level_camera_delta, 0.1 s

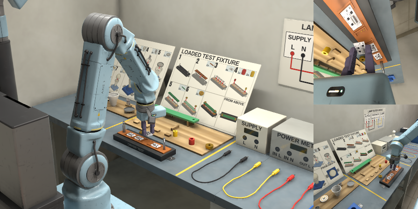R -48 671 1417, 0 100 0, -88 0 -47, 22. Camera 736, 0 37 93, 100 1 0

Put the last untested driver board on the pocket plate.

R499507485500471500490
